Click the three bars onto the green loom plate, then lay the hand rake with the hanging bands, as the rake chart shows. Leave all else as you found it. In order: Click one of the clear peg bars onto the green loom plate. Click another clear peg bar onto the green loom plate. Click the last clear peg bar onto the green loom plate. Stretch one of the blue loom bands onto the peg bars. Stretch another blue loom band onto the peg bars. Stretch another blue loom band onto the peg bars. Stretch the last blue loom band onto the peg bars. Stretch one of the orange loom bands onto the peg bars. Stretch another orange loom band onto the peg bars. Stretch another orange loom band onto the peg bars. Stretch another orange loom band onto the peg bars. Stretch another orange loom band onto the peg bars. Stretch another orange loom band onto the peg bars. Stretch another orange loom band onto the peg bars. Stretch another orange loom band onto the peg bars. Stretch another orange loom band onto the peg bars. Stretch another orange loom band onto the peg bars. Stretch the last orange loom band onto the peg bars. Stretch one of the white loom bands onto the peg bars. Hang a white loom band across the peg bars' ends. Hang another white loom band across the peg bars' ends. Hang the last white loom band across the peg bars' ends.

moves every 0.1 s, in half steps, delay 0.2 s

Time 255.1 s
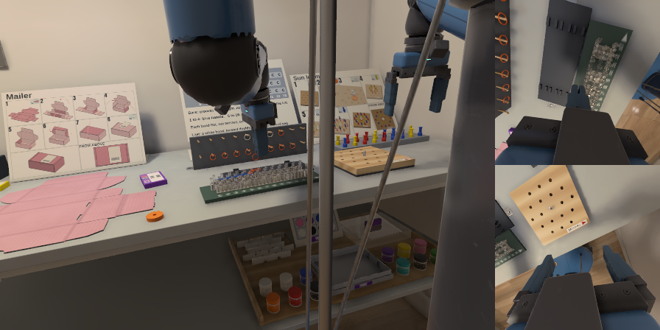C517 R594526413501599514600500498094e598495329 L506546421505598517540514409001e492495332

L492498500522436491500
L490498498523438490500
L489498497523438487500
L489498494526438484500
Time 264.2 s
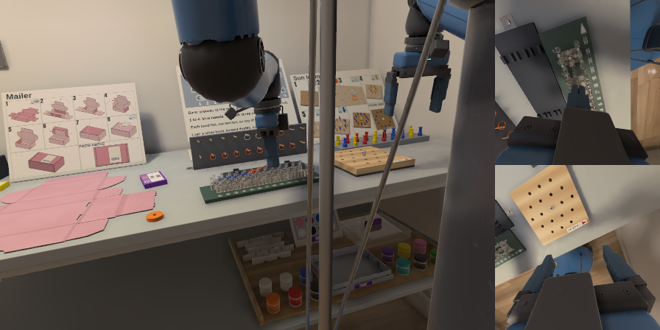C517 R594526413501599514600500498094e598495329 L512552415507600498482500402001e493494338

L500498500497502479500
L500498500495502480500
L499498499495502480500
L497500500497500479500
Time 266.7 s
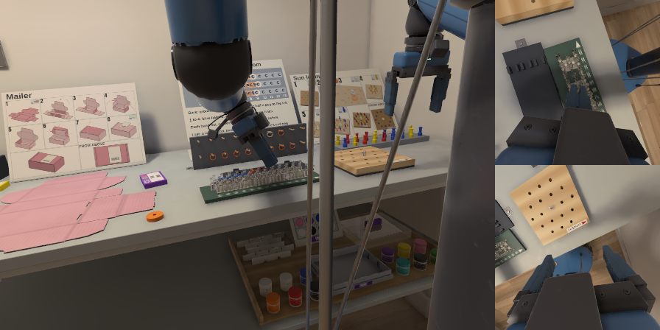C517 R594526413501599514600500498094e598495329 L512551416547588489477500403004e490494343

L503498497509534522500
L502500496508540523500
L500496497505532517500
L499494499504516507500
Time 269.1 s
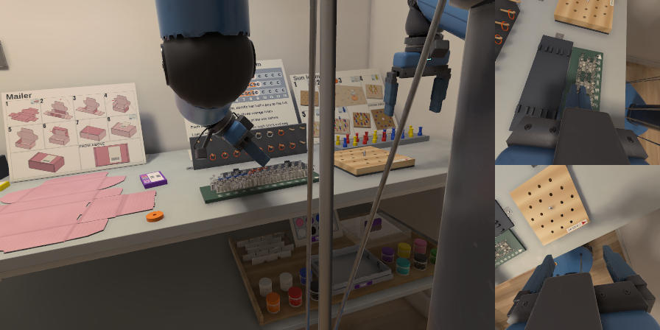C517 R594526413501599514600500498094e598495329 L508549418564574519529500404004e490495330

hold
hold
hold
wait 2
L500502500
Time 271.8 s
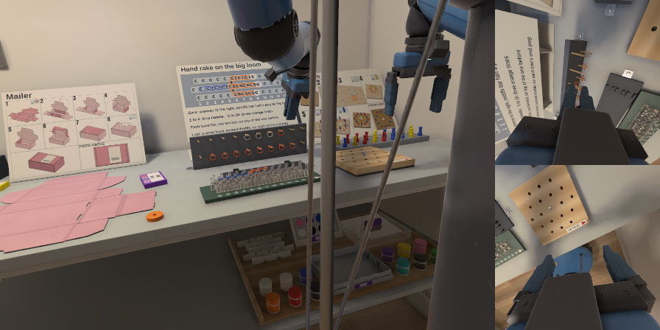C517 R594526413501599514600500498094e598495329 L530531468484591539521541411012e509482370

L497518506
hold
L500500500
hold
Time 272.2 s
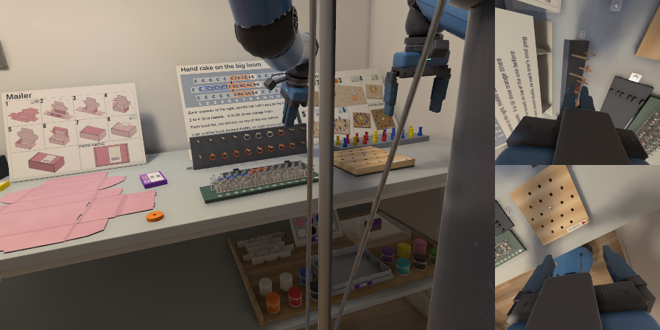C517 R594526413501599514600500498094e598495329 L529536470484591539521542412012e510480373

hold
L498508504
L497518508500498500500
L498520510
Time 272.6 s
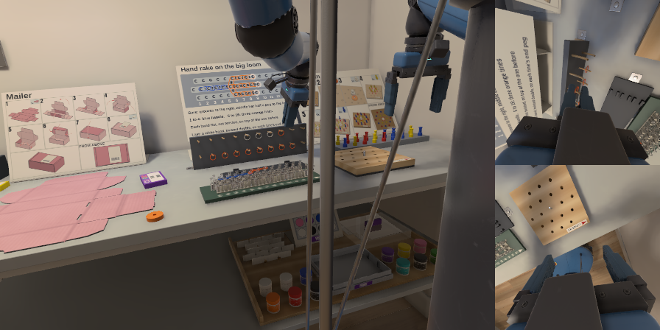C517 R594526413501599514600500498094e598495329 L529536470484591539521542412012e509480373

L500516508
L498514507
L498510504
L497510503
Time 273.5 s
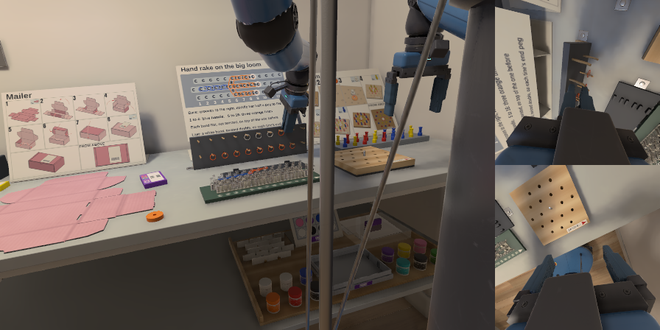C517 R594526413501599514600500498094e598495329 L529541473484590539521542412012e510478376

L493512498
L492514500
L492516497
hold
L490516495
hold
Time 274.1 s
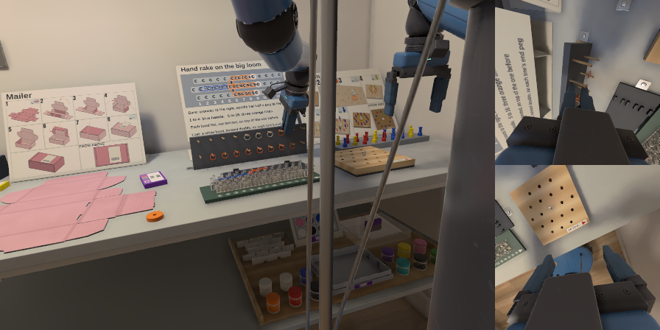C517 R594526413501599514600500498094e598495329 L529541474484590540521543412012e510478376

hold
hold
hold
hold
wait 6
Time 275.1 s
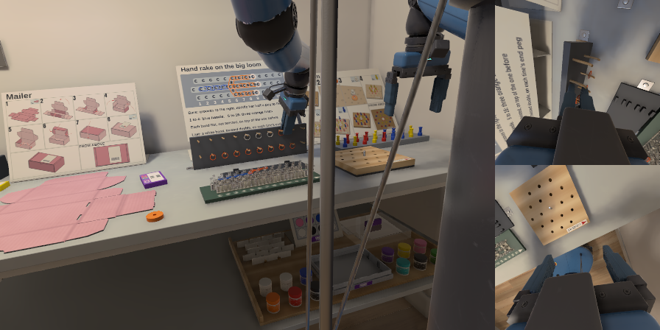C517 R594526413501599514600500498094e598495329 L528543474484590540521542412012e510478376

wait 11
L503496494
L506492492
L507488490
L509484489
L509482489
hold
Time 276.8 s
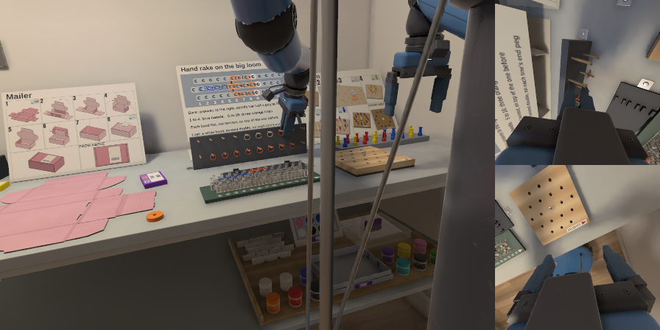C517 R594526413501599514600500498094e598495329 L528543474484590539521542412012e510478376

hold
L510486493
L512488495
L514490498
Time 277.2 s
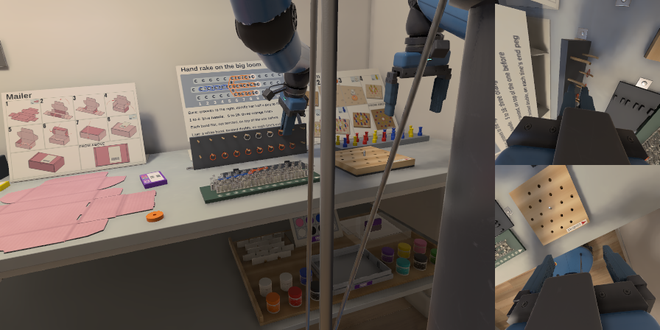C517 R594526413501599514600500498094e598495329 L528542473484591539521542412012e510478376

L516490499
hold
hold
hold
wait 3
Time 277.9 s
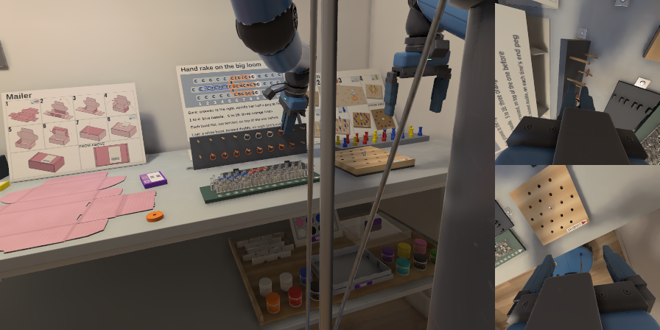C517 R594526413501599514600500498094e598495329 L528542473483591539522542412012e510478376

hold
hold
hold
hold
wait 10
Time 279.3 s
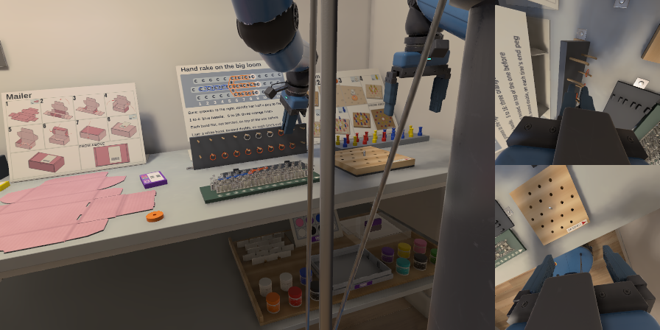C517 R594526413501599514600500498094e598495330 L529541472483591538522541412012e510478376

L504492499
L502486496
L499480493
L498474489
L496470490
L495466486
L490488501
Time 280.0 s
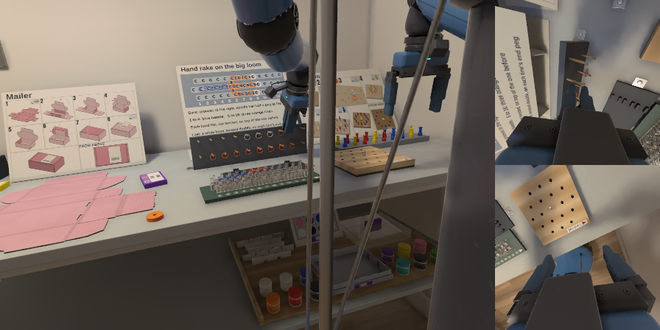C517 R594526413501599514600500498094e598495330 L529541472483591538521541411012e510478376

hold
hold
hold
hold
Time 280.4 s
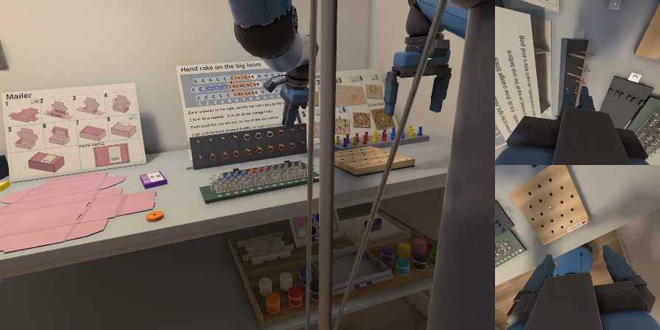C517 R594526412501599514600500498094e598495329 L529537470484591539521542412012e509480373

hold
hold
hold
L500498500
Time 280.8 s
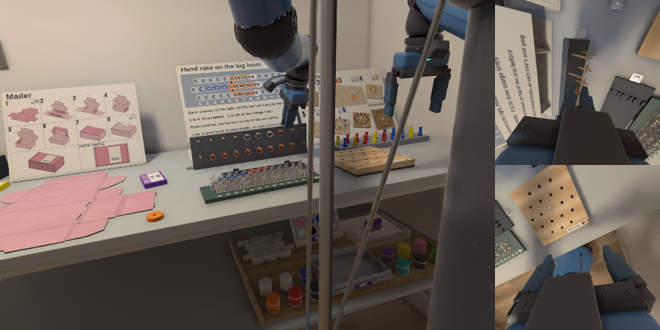C517 R594526413501599514600500498094e598495329 L529537470484591539521542412012e509480373

L503494500
L503490500
L503492500
hold
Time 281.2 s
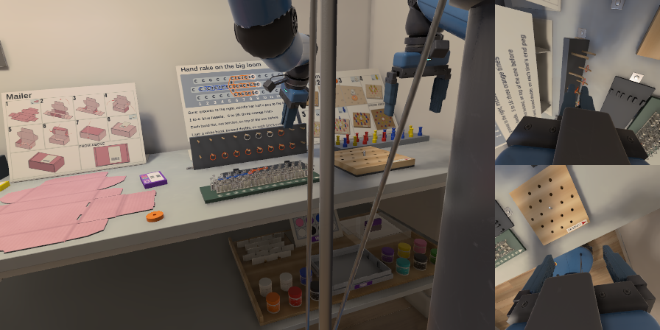C517 R594526413501599514600500498094e598495329 L529537470483591539521542412012e509480373

L500498500
hold
hold
hold
hold
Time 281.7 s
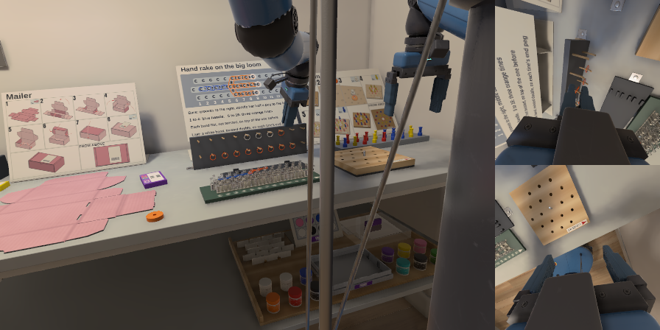C517 R594526413501599514600500498094e598495329 L529535470483591539521542412012e509480373

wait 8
L500508503
L500516508
L498518510
L500518508
L500516506
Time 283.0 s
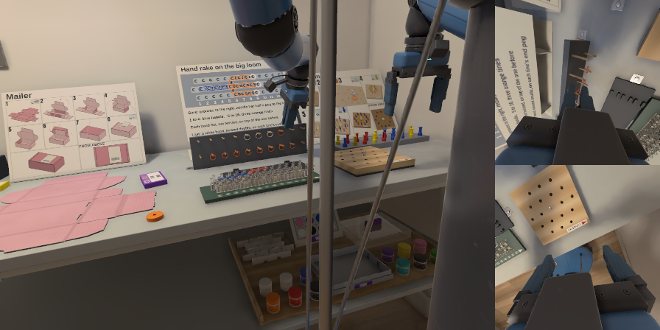C517 R594526413501599514600500498094e598495329 L529537471483591539521542412012e510479374

L498512504
L496508504
L497506503
L499502501
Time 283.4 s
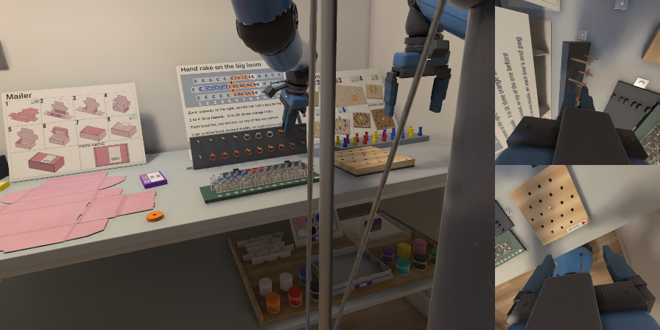C517 R594526413501599514600500498094e598495329 L529541473483591539521542412012e510478376

hold
L500500500501500499497
hold
hold
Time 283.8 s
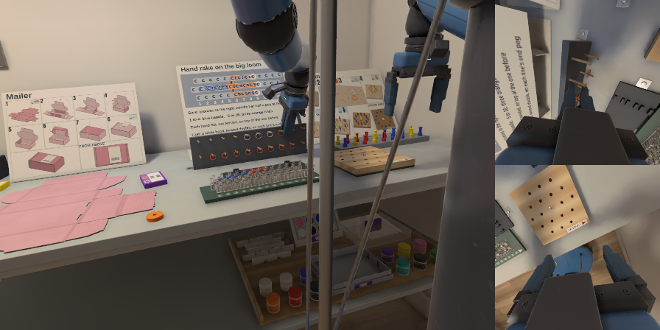C517 R594526413501599514600500498094e598495329 L528542473483591539521542412012e510478376

hold
hold
L500498500500500500497
hold
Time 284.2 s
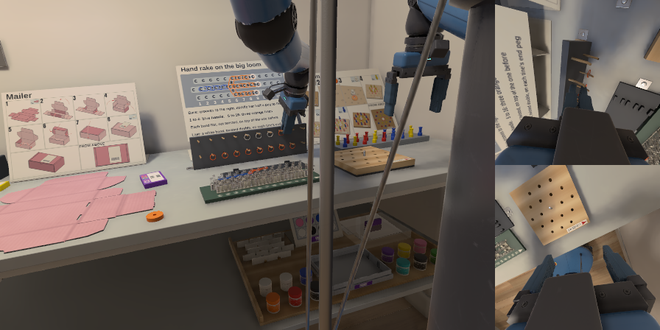C517 R594526413501599514600500498094e598495329 L528542473484590540522542412008e510478376

hold
hold
hold
L500500500501500501496
hold
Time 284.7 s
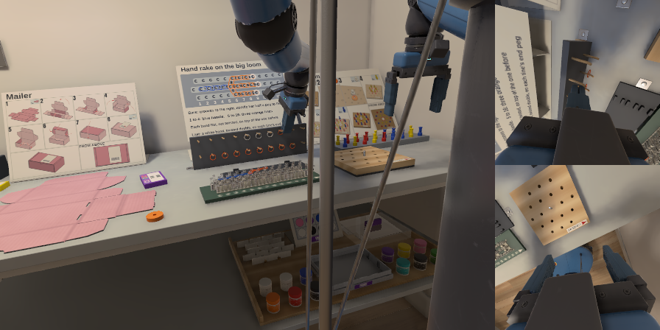C517 R594526413501599514600500498094e598495329 L528542473484590540522542412001e510478376

L500494497
L500488494
L503492486
L507498478497502500500
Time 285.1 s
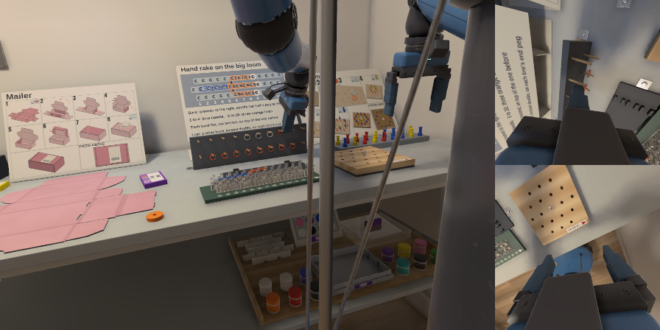C517 R594526413501599514600500498094e598495329 L528542473483590540521543412000e510478375

L508500471496504501500
L506500468493510501500
L500498473484520501500
L495500477474530502500
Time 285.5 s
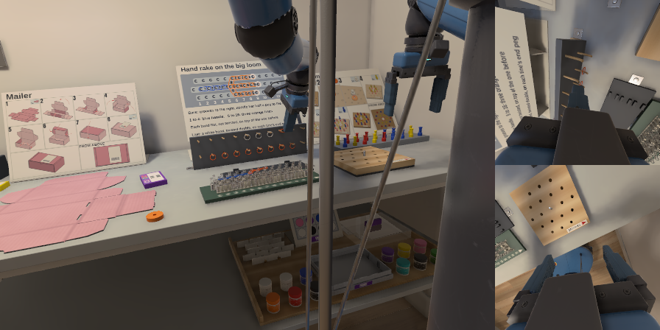C517 R594526413501599514600500498094e598495329 L529540469484591539520541411000e509481372

L492498480472538502500
L492500480470540500500
L492502480470540497500
L491500481471540495500
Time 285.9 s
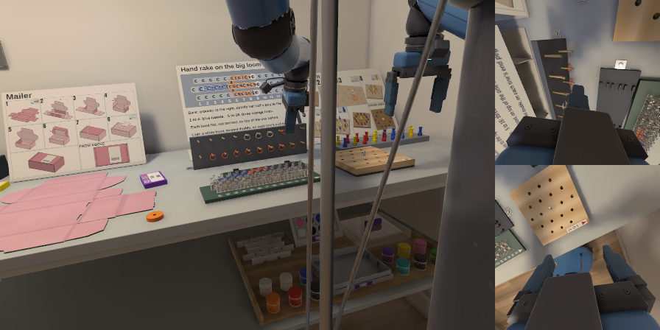C517 R594526413501599514600500498094e598495329 L529541463490596526499526403000e508480373

L490500480475538493500
L488500478479532492500
L485500475485520492500
L486502473490510493500
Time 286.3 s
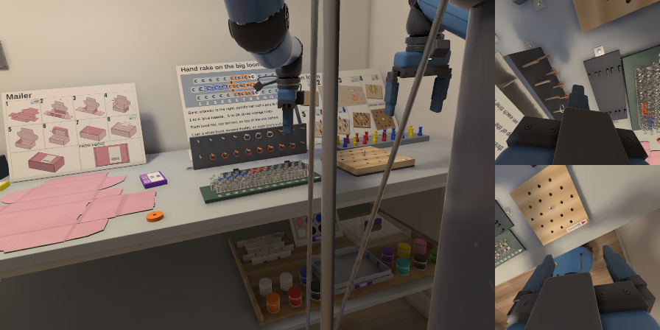C517 R594526413501599514600500498094e598495329 L528541459498600507470506405000e506477378

L487504471495504494500
L488502473497502494500
L488502473497500494500
L488502473499500496500
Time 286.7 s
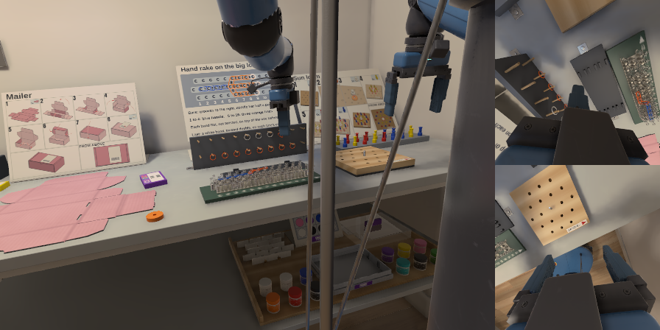C517 R594526413501599514600500498094e598495329 L525541454503600499460500408000e503479376

L488504473499500496500
L488504473497500494500
L490502474496500496500
L488504473496500496500
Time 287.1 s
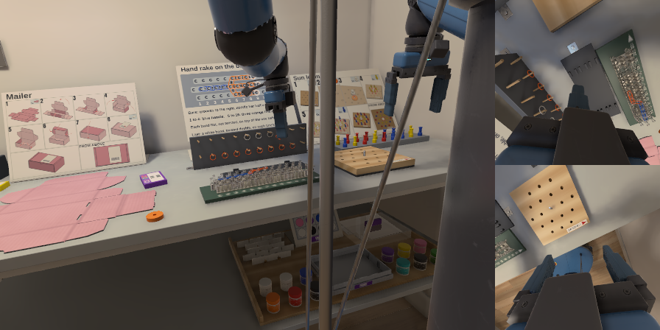C517 R594526413501599514600500498094e598495329 L523541448507600498460501408000e501483370

L488500475497500494500
L488502473497500494500
L490504474499500496500
L490504474497500497500
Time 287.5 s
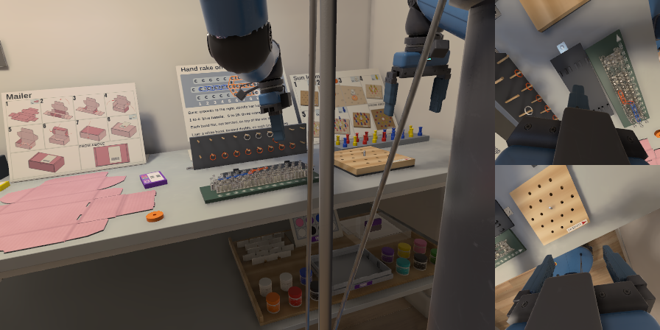C517 R594526413501599514600500498094e598495329 L520542442511599496460500408000e498486366

L487504471496500496500
L488500475497500494500
L488502473497500494500
L488502473497500494500
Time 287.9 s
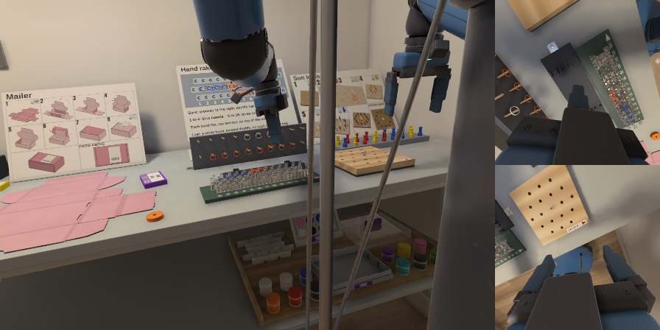C517 R594526413501599514600500498094e598495329 L517543436515599494460500408000e496488360

L490502474
L490504477499500496500
L490504477497500494500
L488504473496498496500
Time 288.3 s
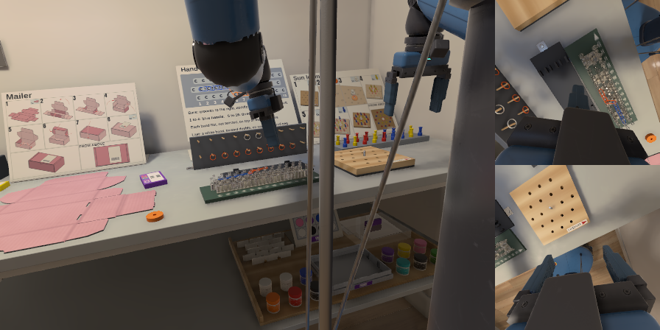C517 R594526413501599514600500498094e598495329 L514543430519598492460501408000e494490355

L488502473497490497500
L491502478500480500500
L493502487504466507500
L496504493505452512500
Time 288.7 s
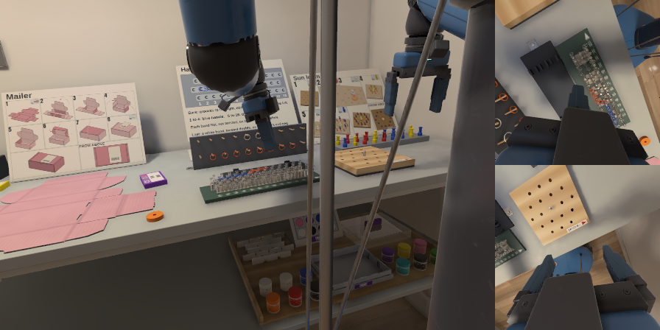C517 R594526413501599514600500498094e598495329 L512544424522597491463500407000e493492350

L499504496507442510500
L497500500509438510500
L497500500511436509500
L497500500514436506500
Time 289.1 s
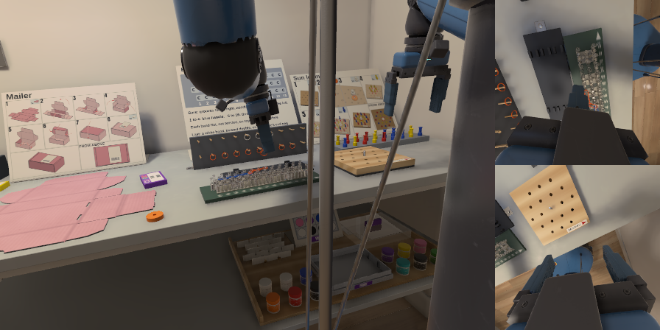C517 R594526413501599514600500498094e598495329 L511545423518598500490501400000e493494342

L494500500514436503500
L492500500516436499500
L492500500517436498500
L492498497519436497500
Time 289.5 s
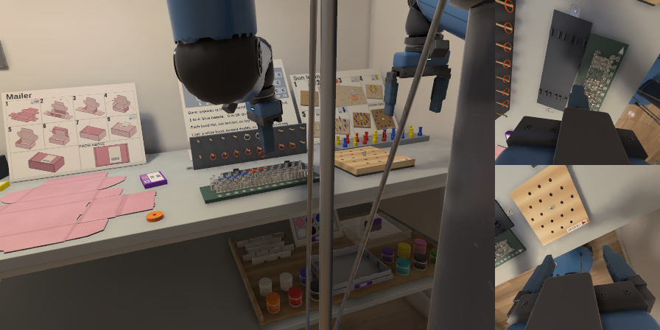C517 R594526413501599514600500498094e598495329 L510545423508598516538511408000e492495334

L492498497521438494500
L490498495522438491500
L492498494523440490500
L490498493526438487500
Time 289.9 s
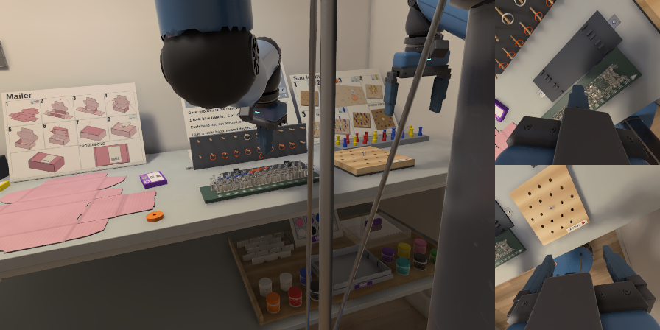C517 R594526413501599514600500498094e598495329 L509545423499595531577520440000e491495325

L489498488525442483500
L491496490528442480500
L491496490526448481500
L491498490525456483500
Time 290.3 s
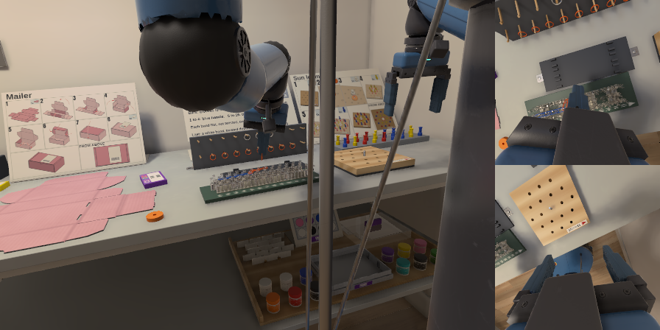C517 R594526413501599514600500498094e598495330 L506544421489587547598517490000e488495317

L495502491518468487500
L497506494510480491500
L499510499506490495500
L500512500
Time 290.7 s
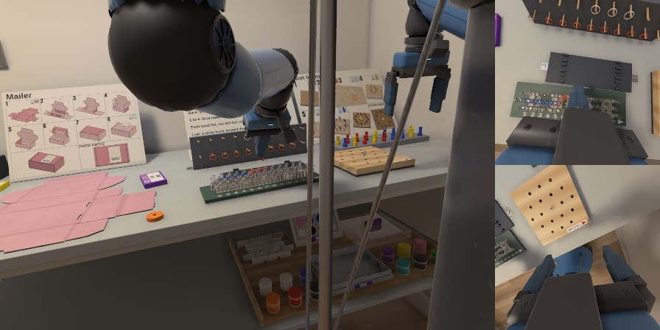C517 R594526413501599514600500498094e598495329 L504544420483580557597504523000e485494311

L500508500
L500502500
hold
hold
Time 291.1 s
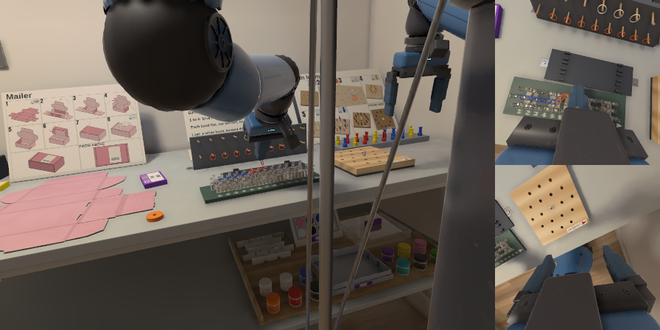C517 R594526413501599514600500498094e598495329 L504546419482579559596500529000e485494311

L500506500501500501500
L499510501504500502500
L501516501
L503520497
L504512502
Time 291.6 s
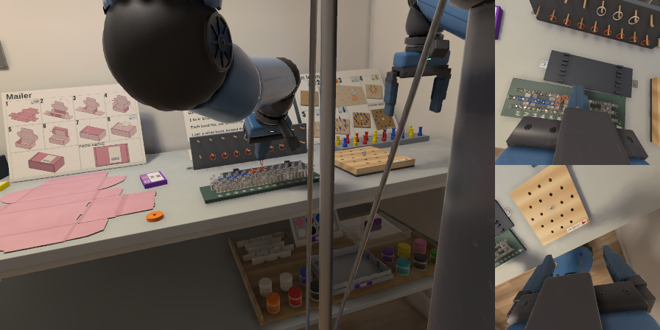C517 R594526413501599514600500498094e598495329 L504546420482578560595500530000e485494311

L506506503
L508506503
L511500503497500500500
L513500505496500498500
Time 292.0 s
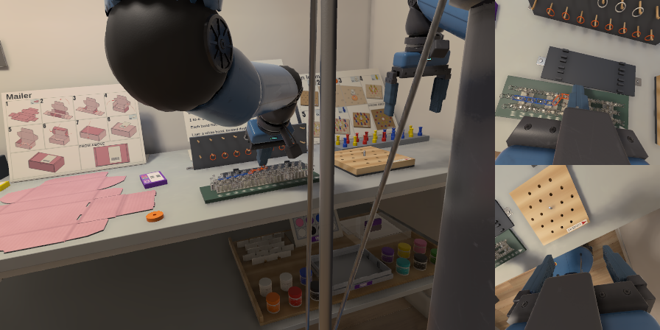C517 R594526413501599514600500498094e598495329 L505550420481578560596500529000e485494312

L513500505496500498500
L511500503496500498500
L511500503494500497500
L508500503489500497500
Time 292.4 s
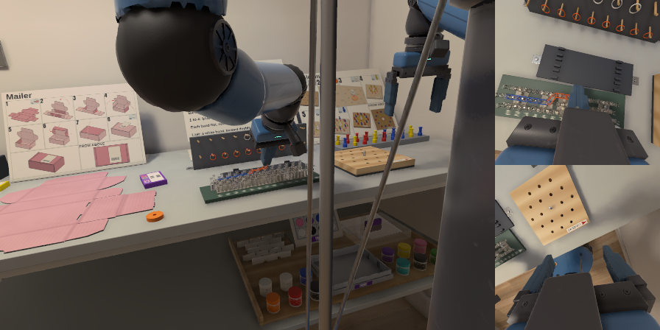C517 R594526413501599514600500498094e598495329 L508550421482579558596500529000e486494314

L504500504486500497500
L503502503485500495500
L503502503483500494500
L503502503483500494500
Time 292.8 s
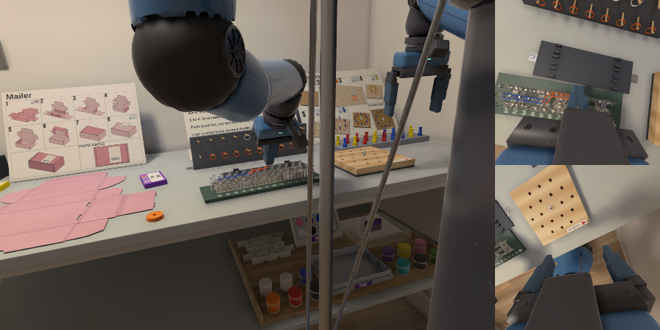C517 R594526413501599514600500498094e598495329 L509551421484585551596500529000e487495318

L503500503485500495500
L504500502485500495500
L504500502485500495500
L503502503485500495500
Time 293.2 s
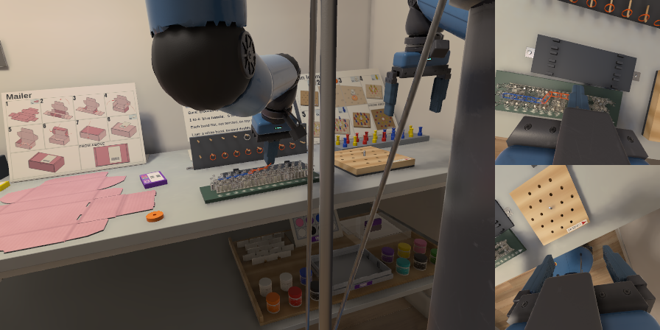C517 R594526413501599514600500498094e598495329 L510551422488591540596500529000e490495323

L503502503485500495500
L504500502485500495500
L504500502485500495500
L503502503485500495500
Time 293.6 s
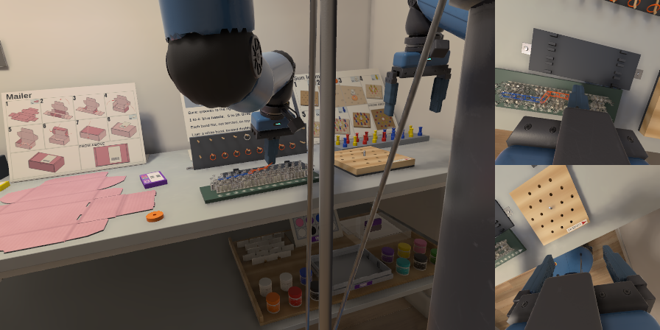C517 R594526413501599514600500498094e598495329 L511552422491595530596500529000e492495329

L503502503485500495500
L504502502485500495500
L504500502485500495500
L504500502483500494500
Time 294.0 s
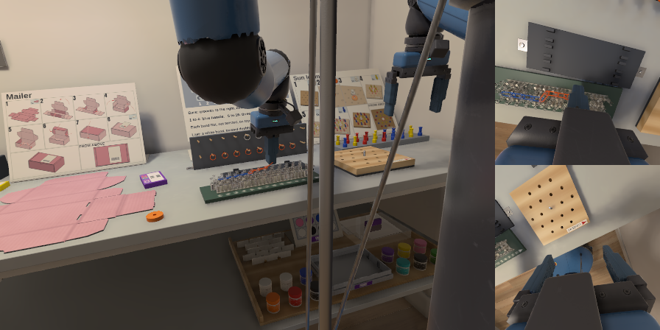C517 R594526413501599514600500498094e598495329 L511552423494598517596500529000e493495335

L503502503485500495500
L504500502487500495500
L504500499487500495500
L504500496
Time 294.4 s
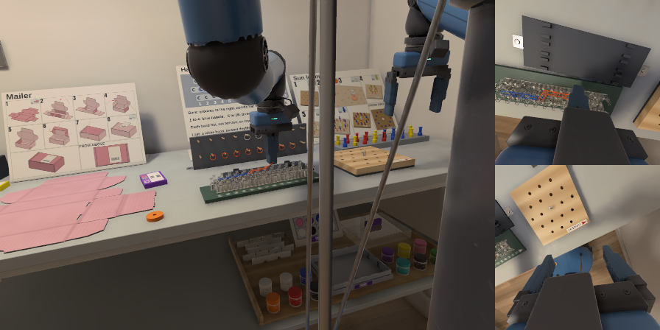C517 R594526413501599514600500498094e598495329 L512552423498600505596501529000e495494342

L505502493
L505500490500504500500
L505500490500512500500
L506500495500522500500
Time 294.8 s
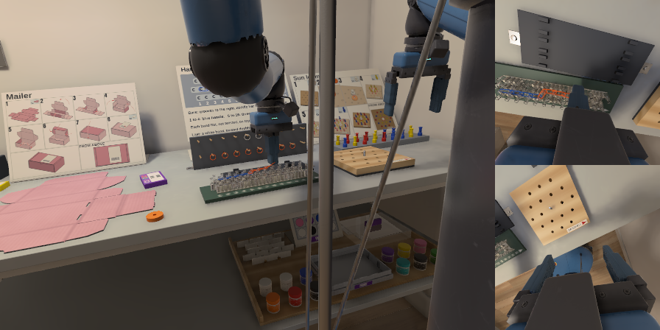C517 R594526413501599514600500498094e598495329 L513553422499600500596500529000e495493344

L506500497499534499500
L506500497499550499500
L509500498500562500500
L509500498500568500500
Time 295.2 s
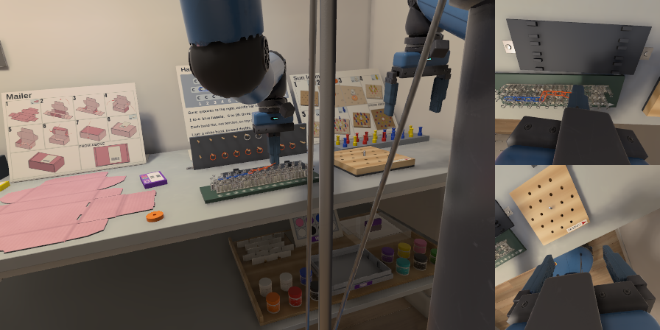C517 R594526413501599514600500498094e598495329 L514553421500600500600500507000e495494343

L509500498500572500500
L509500495500572500500
L509500495500572500500
L507500493500572500500
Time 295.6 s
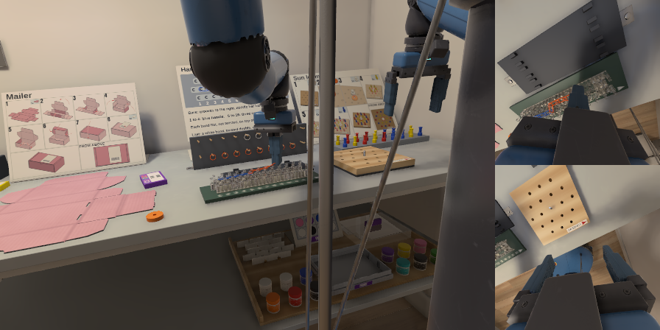C517 R594526413501599514600500498094e598495329 L515553421500600500592500462000e495494343

L506500492499572499500
L506500492499572499500
L505500490500572500500
L503500489500572500500
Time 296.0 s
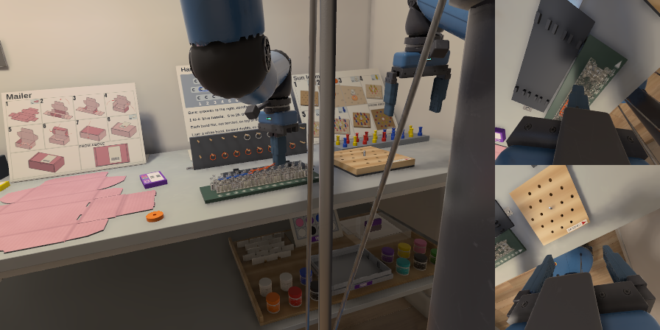C517 R594526413501599514600500498094e598495329 L517553420500600500552500415000e495494342

L502500487500570500500
L500500489499562499500
L499500493499550496500
L500498497498530489500
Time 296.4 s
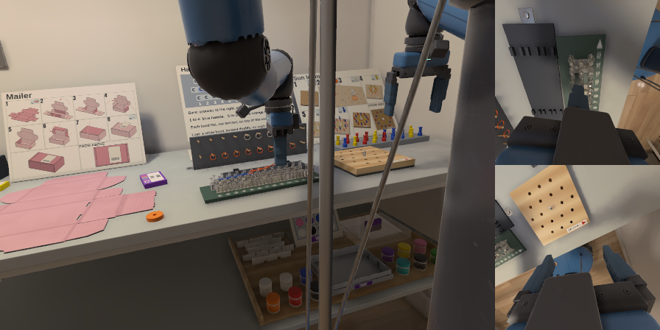C517 R594526413501599514600500498094e598495329 L517553418500600501501501400000e495494340

L500498497497512481500
L500498500495502480500
L500498500497500481500
L500498500498502480500
